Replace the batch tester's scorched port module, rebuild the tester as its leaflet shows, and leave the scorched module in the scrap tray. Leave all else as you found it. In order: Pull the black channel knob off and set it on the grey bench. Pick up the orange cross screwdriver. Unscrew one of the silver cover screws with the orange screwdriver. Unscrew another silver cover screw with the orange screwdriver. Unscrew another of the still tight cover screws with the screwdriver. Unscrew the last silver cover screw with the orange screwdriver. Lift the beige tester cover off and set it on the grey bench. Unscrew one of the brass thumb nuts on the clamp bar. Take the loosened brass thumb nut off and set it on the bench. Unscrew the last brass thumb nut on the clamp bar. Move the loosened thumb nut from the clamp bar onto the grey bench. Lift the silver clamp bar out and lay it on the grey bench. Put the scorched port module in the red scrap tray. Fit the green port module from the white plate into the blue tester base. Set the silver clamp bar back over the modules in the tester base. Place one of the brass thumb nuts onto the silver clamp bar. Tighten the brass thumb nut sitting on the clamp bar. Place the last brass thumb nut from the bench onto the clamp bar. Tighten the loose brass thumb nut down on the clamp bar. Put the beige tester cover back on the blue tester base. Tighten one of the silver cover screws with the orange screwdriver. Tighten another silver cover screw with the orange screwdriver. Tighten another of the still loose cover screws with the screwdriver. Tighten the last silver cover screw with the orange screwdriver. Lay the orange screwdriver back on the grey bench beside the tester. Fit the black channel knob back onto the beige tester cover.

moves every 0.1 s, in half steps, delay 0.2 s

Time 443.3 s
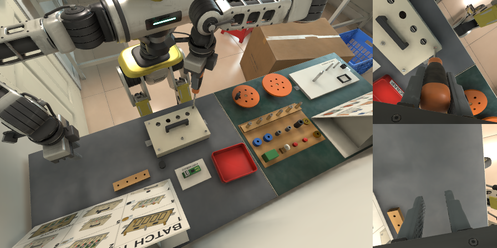C561 R424637297500600500460500592030e365586338 L515614350501600499533500594029e582561376

L498506500500378500500
L498506500500380500500e493468512
L498506500500380502500
L498506500500378502500
L498506500500378500500e491468513
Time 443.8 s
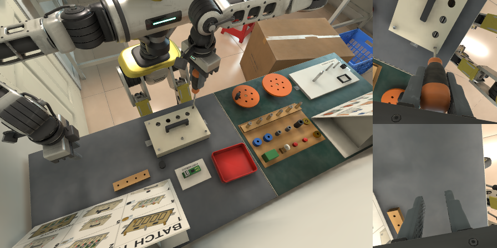C561 R424637297500600500460500592030e365586338 L514614350501600501430500571029e580555378

L498506500500378500500
L498506500498380500500
L500506500498380500500e485464515
L500506498500378500500
L500506498500378500500
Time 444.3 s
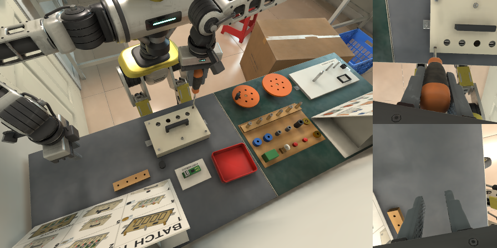C561 R424637297500600500460500592030e365586338 L514614350500600501405500468029e577546382

L500504498500388500500e479462517
L500498500498430500500
L500492500498482500500
L500492500500544500500
L500496500500592500500
